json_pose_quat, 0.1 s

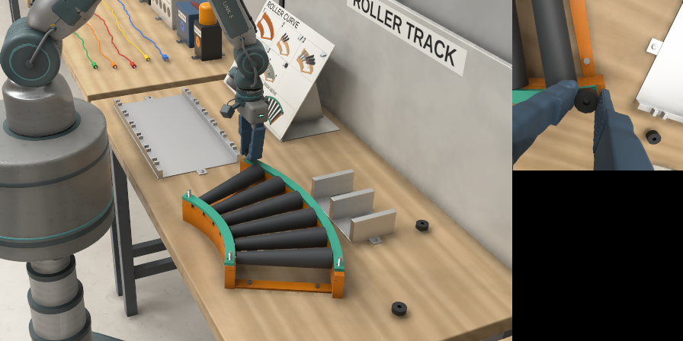R 450 -240 937, -1 0 -100, 24 97 0, 26. Base. Camera -552 -1433 1838, 56 64 -52, 77 -64 3
{"arm": {"position": [0.450, -0.240, 0.937], "rotation": [0.003, -0.120, -0.993, -0.001], "gripper": 0.026}, "base": [0.000, 0.000, 0.000]}

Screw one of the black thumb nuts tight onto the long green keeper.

{"arm": {"position": [0.455, -0.244, 0.937], "rotation": [0.002, -0.373, -0.928, 0.002], "gripper": 0.000}}
